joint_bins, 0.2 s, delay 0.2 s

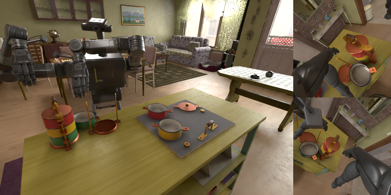R joints 107 82 -45 119 101 -100 26, 368 -355 275, 0 0 -100, 97 25 0, 96, tips 15 -12 123, 21 106 124, 4 106 125, -13 107 122, -28 104 102. L joints 132 -6 -88 92 84 -91 96, 419 -157 206, 0 0 -100, -100 4 0, 96, tips 15 32 111, 21 -125 112, 4 -126 112, -13 -125 109, -30 -121 88. Torso joints 169. Base. Camera 1186 -70 508, -85 30 -43, 33 94 1

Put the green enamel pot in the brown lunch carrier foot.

128 128 128 128 128 128 128 255 128 128 128 128 128 128 128 128 128 128 128 128 128 128 128 122 126 124 132 122 130 135 255 128 128 128 128 128 128 128 128 128 128 128 128 128 128 128 128 128 128 128
